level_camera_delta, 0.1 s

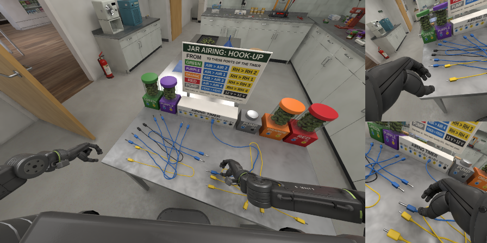R 186 581 191, -36 93 10, 27 0 96, 21, tips 12 22 104, 20 56 105, 5 56 105, -8 34 55, -18 33 50. L -378 514 229, 37 93 1, 2 1 -100, 21, tips 13 -22 105, 20 -56 106, 5 -56 105, -8 -34 56, -18 -33 50. Base. Head 4 50. Camera 655, 0 77 64, 100 0 0

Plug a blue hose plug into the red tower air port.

R501500499500499500501t500500500i500501500m500500500r500500500l500501499 L500500500500500500501t500500500i500500500m500500500r500500500l500500500 B500500500
